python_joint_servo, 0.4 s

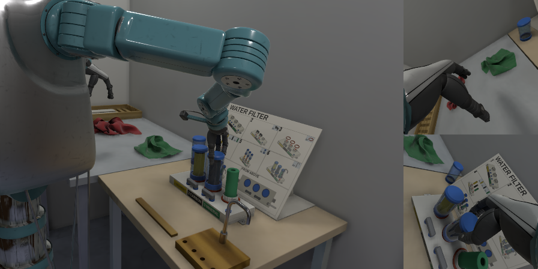R joints 83 71 -109 114 39 -40 60, 457 -319 138, 0 0 -100, 99 17 0, 46, tips 15 15 124, 21 76 125, 4 76 125. L joints 74 61 -77 126 46 -76 68, 459 237 246, 0 0 -100, -100 0 0, 96, tips 15 12 123, 21 -106 124, 4 -106 125. Torso joints 390. Base. Camera -364 -775 480, 81 51 -28, 55 -83 7
right.servo_j([1.449, 1.232, -1.898, 1.982, 0.684, -0.694, 1.040])
right.gripper.move(0.046)
right.move_thumb(0.015, 0.015, 0.124)
right.move_index(0.021, 0.076, 0.125)
right.move_middle(0.004, 0.076, 0.125)
left.servo_j([1.293, 1.064, -1.348, 2.205, 0.796, -1.331, 1.184])
left.gripper.move(0.096)
left.move_thumb(0.015, 0.012, 0.123)
left.move_index(0.021, -0.106, 0.124)
left.move_middle(0.004, -0.106, 0.125)
torso.move(0.390)
base.move(0.000, 0.000, 0.000)

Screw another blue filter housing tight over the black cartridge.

right.servo_j([1.341, 1.020, -1.757, 2.016, 0.584, -1.420, 1.914])
right.gripper.move(0.032)
right.move_thumb(0.018, 0.054, 0.112)
right.move_index(0.020, 0.048, 0.117)
right.move_middle(0.005, 0.059, 0.120)
left.servo_j([1.293, 1.065, -1.348, 2.207, 0.796, -1.332, 1.185])
